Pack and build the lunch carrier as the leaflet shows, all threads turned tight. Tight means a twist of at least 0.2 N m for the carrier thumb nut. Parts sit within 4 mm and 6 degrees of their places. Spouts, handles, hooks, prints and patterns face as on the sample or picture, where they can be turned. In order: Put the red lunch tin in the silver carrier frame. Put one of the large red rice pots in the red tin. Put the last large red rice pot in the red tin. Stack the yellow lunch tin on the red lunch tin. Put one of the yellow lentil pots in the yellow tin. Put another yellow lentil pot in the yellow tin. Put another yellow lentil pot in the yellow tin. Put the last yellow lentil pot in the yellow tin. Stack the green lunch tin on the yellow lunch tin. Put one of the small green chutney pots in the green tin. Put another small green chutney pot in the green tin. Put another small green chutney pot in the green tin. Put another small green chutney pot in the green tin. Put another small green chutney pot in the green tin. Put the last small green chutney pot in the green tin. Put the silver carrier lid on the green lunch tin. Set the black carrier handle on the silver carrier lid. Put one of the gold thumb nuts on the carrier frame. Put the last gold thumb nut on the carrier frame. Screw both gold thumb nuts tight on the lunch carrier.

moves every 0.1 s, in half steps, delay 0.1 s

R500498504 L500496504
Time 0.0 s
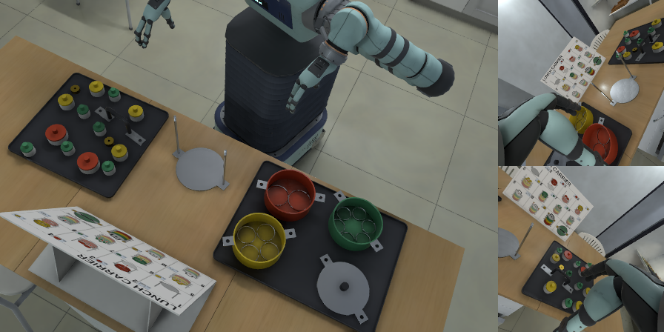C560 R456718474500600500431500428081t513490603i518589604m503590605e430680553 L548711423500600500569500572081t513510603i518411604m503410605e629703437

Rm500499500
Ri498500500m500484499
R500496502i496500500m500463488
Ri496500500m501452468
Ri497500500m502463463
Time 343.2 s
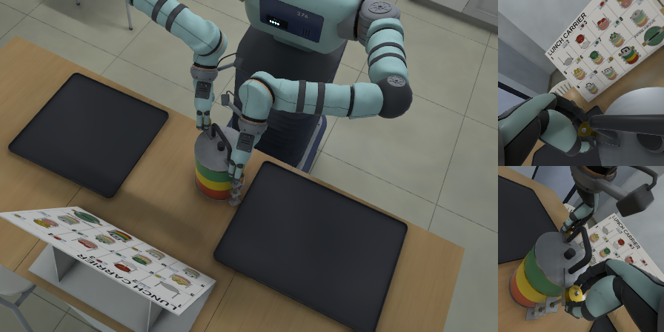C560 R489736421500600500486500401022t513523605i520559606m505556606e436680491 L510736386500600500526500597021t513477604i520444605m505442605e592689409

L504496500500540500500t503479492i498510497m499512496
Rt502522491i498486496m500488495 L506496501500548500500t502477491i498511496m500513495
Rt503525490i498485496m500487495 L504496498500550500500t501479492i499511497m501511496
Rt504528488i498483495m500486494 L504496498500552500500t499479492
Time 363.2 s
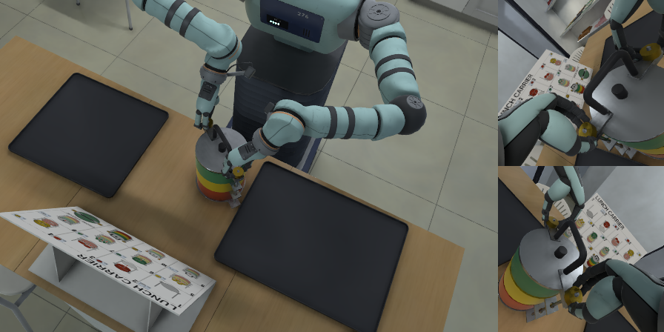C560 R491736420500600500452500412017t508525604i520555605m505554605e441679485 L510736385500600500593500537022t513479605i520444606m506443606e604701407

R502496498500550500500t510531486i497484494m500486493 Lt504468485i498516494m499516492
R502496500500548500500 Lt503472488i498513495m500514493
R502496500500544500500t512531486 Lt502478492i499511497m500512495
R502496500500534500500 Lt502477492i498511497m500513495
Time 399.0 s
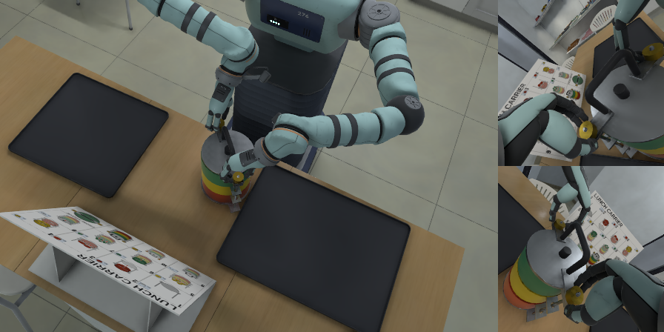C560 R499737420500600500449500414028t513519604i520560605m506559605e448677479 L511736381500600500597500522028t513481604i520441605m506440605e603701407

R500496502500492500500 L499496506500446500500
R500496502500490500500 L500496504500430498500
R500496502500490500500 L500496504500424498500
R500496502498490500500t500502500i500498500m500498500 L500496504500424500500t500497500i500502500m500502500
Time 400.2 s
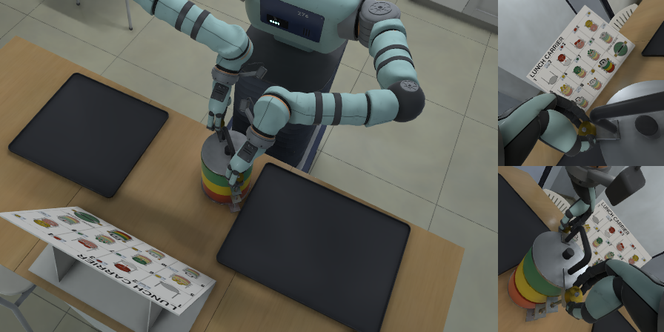C560 R498737420500600500459500409019t512524604i520556605m505555604e445678481 L511736381500600500563500578019t514475604i520444605m505444604e599691408

L502496500500550500500t500474489i498514495m500512495
L502496500500550500500t498473488i497516495
Rt503522492 L500496502500548500500t496472487i497517494m500512495
L500496504500544500500
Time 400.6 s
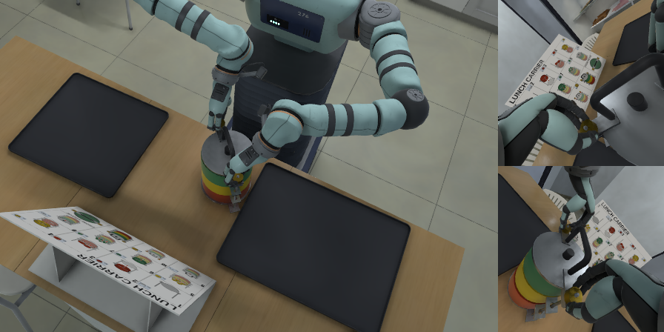C560 R498736420500600500459500409019t512523604i520555605m506554604e445678481 L511736380500600500587500550017t520474604i520443605m505445604e604696407

Rt503524491i499488496m499490496 L500496504500534500500t493473487
Rt503527489i499487495m499489495 L500496504500524500500t497480493i498514496m501508497
Rt504530487i498485495m499487495 L499496506500514500500t496493498i500505499m500502499
Rt504531486i498484494m499487494 Lt498501500i501500500m500498500
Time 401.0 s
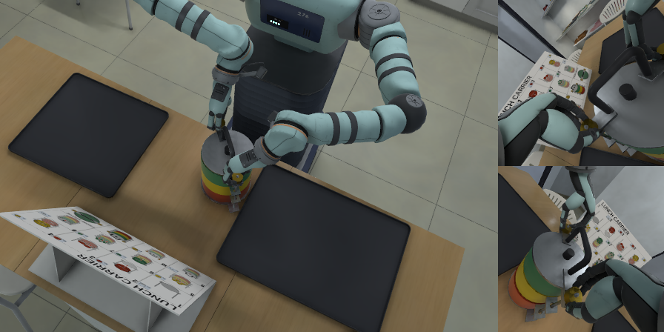C560 R498737420500600500459500409019t512523604i520555605m505554604e445678481 L511736380500600499595501530016t524473603i519442605m504447604e604700407

Lt497502500i501499500m500497500
Lt497503500i500499500m500497500
Rt504529488i497485495m500488495 Li500499500m500498500
Rt503522492i497488496m500491496
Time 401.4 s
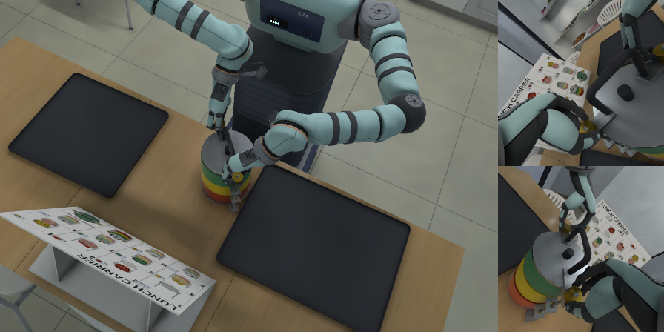C560 R498736420500600500459500409018t512524604i521555605m504554605e445678481 L511736381500600500596501529022t522476603i520441606m504443604e604700407

Rt503518494i497490497m500493497 Lm500499500
Rt502517494i498491497 L502498504i500501500
Rm500494497 L499496506
R502498502500502500500t503519493i498489496m500493497 L499496506t491501501i500504500m502501501
R502498502500518500500t503521493i498488497m500491497 Lt491499501i500506500m502503501
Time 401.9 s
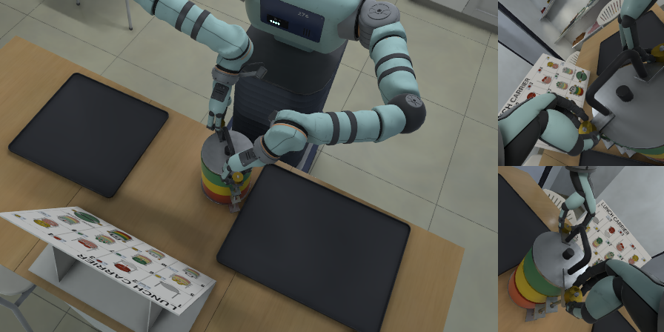C560 R498737420500600500459500409019t512524604i520556605m504554604e445678481 L511736381500600500596500529023t521477603i520441606m504442604e604700407

R502496502500538500500 Li500506500m502499501
R504496500500548500500 Lt498497499i499503499m500502499
R504498498500550500500t505524491i498486495m500489495 Lt502484495i498508497m500508496
R502496498500550500500t508527488i497485494m500488494 Lt504473489i498513495m499514494
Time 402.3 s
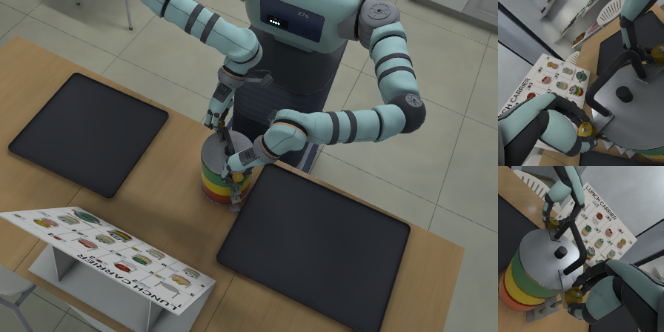C560 R499736420500600500435500424018t508524604i521555605m504554605e450676477 L511736381500600500596500529022t514477604i520444606m505442605e604700407

R500496500502550500500t510530487i497484494m500486494 Lt503479493i499511497m500511496
R500496500500548500500 Lt504479492m500511496
R500496500500542502500t512531487
R500496500500534500500t513531486e520510482 Lt504478492i498512496m499512496
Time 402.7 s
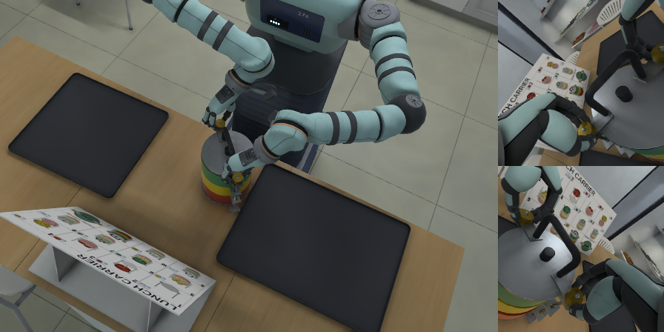C560 R499737419500600500412500452017t506524603i521553605m505554605e459674472 L511736381500600500596500529019t514475604i521445605m505443605e604700407

R500496502500524500500t511524491i497489496m500490495 Lt504475490i497514495m499514495
R500496502500512500500t504508498i499496499m500496499 Lt504472488i497516494m499515494
Rt500499500i500501500m500501500 Lt503474488i497514495m500514494
Rt500499500i500501500 L502496504t500480492i498511496m501512495
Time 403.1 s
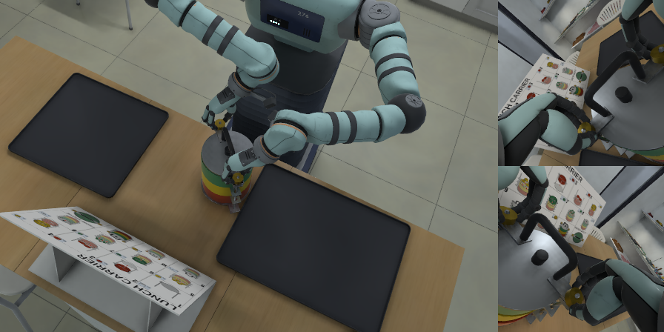C560 R499736419500600500406500465018t506523604i521554605m505554605e462674469 L511736381500600500596500529016t519473604i520446605m504444605e604700407

Rt500498500i500502500m500502500 Lt499483493m501511496
Rt500498500i500502500m500502500 Lt498483494
Rt501497500i500503500m500503500 Lt498479492i499512496m500513495
Lt498481492i499511496m500512495
R500498502t502498500i500501500 Lt497482493i499510497m500511496
Rt504500500i499501500
R500498504t505500501 Lt497487495i499507498m500508497
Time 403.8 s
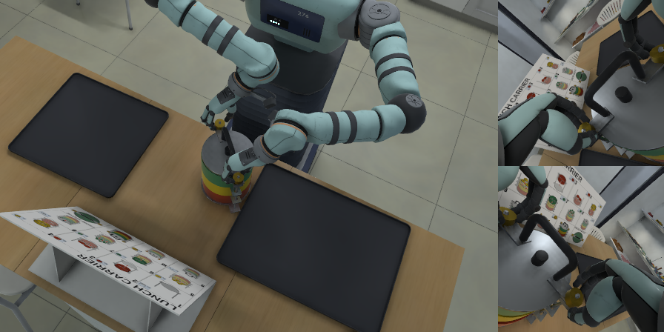C560 R499736419500600500406500465027t507519604i521558605m505559605e462674469 L511736381500600500596500529016t519474604i520446605m504444605e604700407

R499496506t504501501 Lt499495499i500503499m500503499
R499496506 Lt500501500i500499500m500499500
Rt502501500 Lt500501500
R500498504 Lt500501500i500498500m500498500
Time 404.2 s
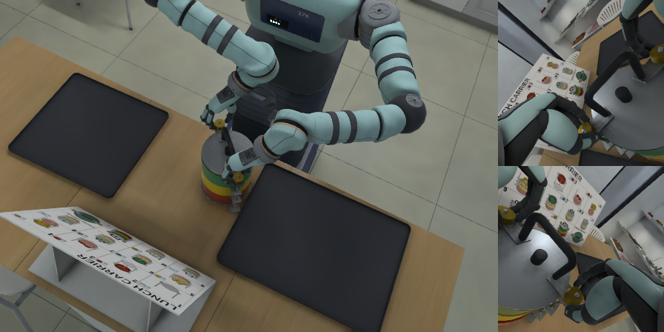C560 R499736420500600500406500465027t512519605i520559605m505559605e462674470 L511736381500600500596500529020t519476604i520445605m504442605e604700407

Lt500502500i500498500m500498500
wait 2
Lt498502500i500499500
Lt496503500i500499500m501501500
Lt495503501i500499500
R500496502500486500500 L500496502500490500500t496502501i500499500
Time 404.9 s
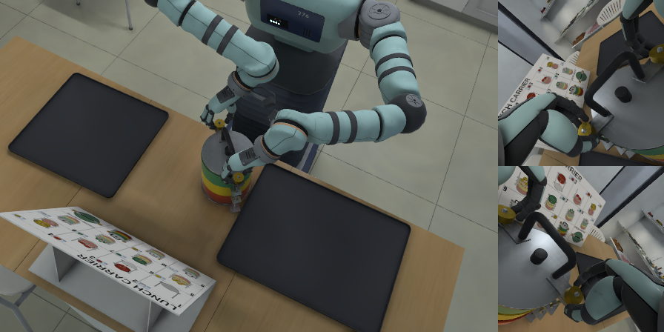C560 R499737420500600500406500465026t513520604i520559605m505559605e462674470 L511736381500600500596500529025t517479604i520442605m504441605e604700407

R500496502500468500500 L500496500500478500500m501500500
R498496502498448500500 L500496502500466500500
R498496504498434500500 L500496504500456500500t499500500
R500496504500428500500 L500496502500452500500
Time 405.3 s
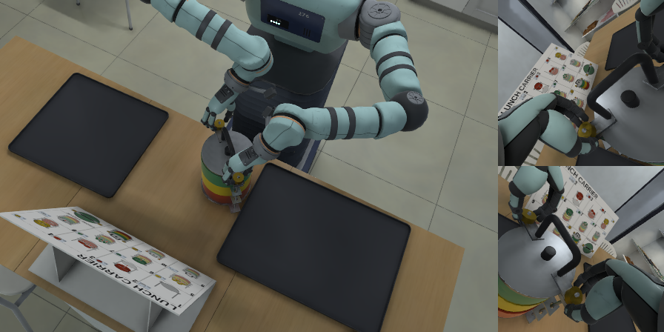C560 R498736419500600500421500439026t513520604i520559605m505559605e457674472 L511736381500600500588500547027t514480605i520441605m505441605e604698407

R500498502500430500500t500502500i500498500m500497500 L500496502500454500500t499496500i500502500m500503500e483470504
R500498502500444498500t500505500i500501500m500495500 L502496504500462500500t499494500i500505500m500505500
R500496504500460498500i500501500 L502496502500472500500m500501500
R500496502500478500500t500504500i500501500m501500500 L502496502500486500500t500498500i500503500m500501500
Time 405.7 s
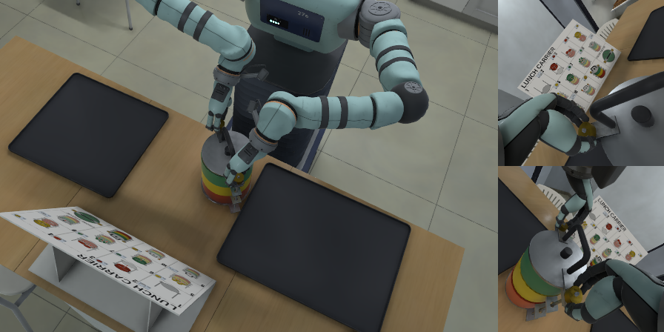C560 R498736420500600500457500410023t513522604i520559605m505556605e447677480 L511736381500600500569500572022t513477605i520444605m506442606e602692408

Rt500505499i500497500m500497499 L502498502500498500500t501487496i499504498m499507497
Rt501513496i499492499m500493497 L502498502500518500500t503475490i498510496m499513494
Rt502521492i499488497m499488495 L504498500500538500500t504468484i497515494m499518492
Rt502521492 L504496498500548500500t504469485
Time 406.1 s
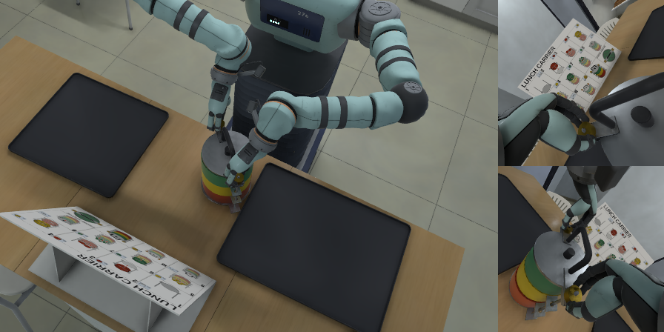C560 R498736420500600500463500407019t513524604i520558605m505555605e445678481 L511736381500600500573500568019t513475604i520445605m505442605e602692408

Rt503522492i498488497m500488496 L502496498500550500500i498516495
Rm500489496 L502496498500550500500t500471486
L502496500500550500500t498473488i499515495m500514494
L500496500500548500500t494479491i498512496m500511496
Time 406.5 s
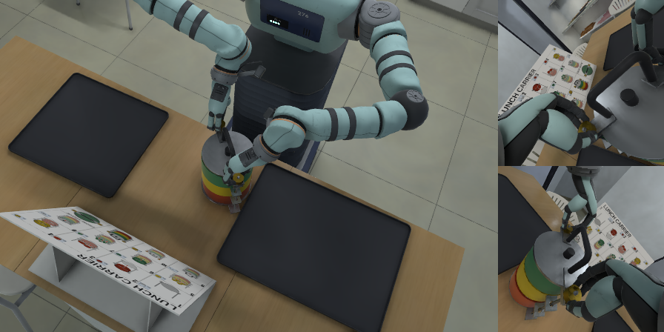C560 R498736420500600500463500407018t513525604i520557605m505553605e445678481 L511736380500600500593500536016t519473604i520445605m504444605e604697407

L500496502500542500500t493476489i498514495m500512495
Rt502520493i499489497m500491496 L500496504500534500500t492473488i497515495m500513495
L502496502500524500500t497479492i498512496m501511496
Rt502519493i499490497m500492496 L502496502500514500500t496493498i499504499m501503499
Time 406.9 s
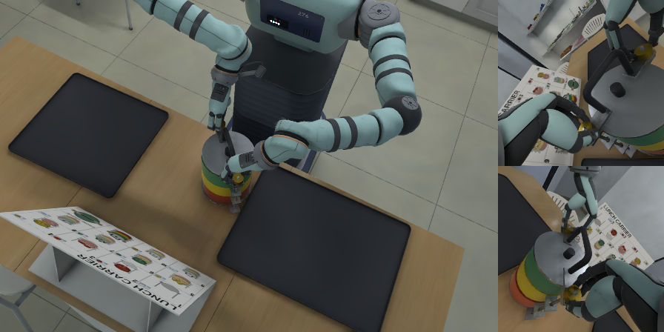C560 R498736420500600500463500407018t513525604i520557605m505553605e445678481 L511736380500600500600500509015t522472603i520445605m503445604e602701407

Lt498502500i501500500m501499500
Rt501518494m500492497 L502496504500502500500t497503500i501499500m501498500
Lt497503500i500498500m500497500
Rt501519493 Lt498503500i500498500m500497500
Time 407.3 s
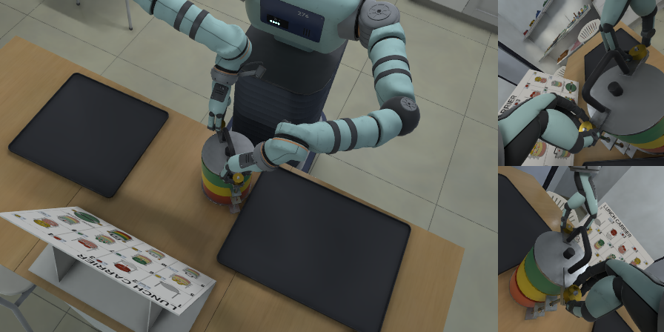C560 R498736420500600500463500407018t513525604i521557605m505553605e445678481 L511736380500600500600500504019t523475603i520443605m504443605e601702407

Li500498500
Lt499502500
Li500501500m500501500
L500496504t497502501i500501500m501501500
L499496506t494503501i499500500m501500500
